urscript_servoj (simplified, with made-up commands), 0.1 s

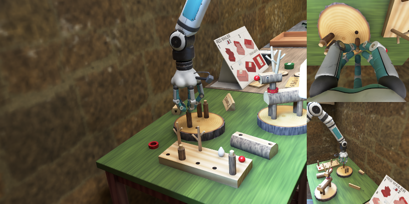R joints 0 44 104 0 31 -35, 586 2 120, 2 0 -100, 81 58 1, 22, tips 0 -20 146, 18 -6 146, 11 15 146, -11 15 147, -18 -6 146. Torso joints 804. Base. Camera 33 832 544, 61 -70 -36, -78 -61 -13
servoj([-0.0028, 0.7732, 1.8161, -0.0050, 0.5343, -0.6127])
rq_move(219)
set_thumb([0.000, -0.020, 0.146])
set_index([0.018, -0.006, 0.146])
set_middle([0.011, 0.015, 0.146])
set_ring([-0.011, 0.015, 0.147])
set_little([-0.018, -0.006, 0.146])
set_torso([0.804])
set_base([0.000, 0.000, 0.0000])

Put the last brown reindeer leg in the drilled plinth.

servoj([-0.0295, 0.6660, 1.9707, 0.0119, 0.4009, -0.6054])
rq_move(217)
set_index([0.019, -0.006, 0.147])
set_middle([0.012, 0.016, 0.146])
set_ring([-0.012, 0.016, 0.147])
set_little([-0.019, -0.006, 0.146])
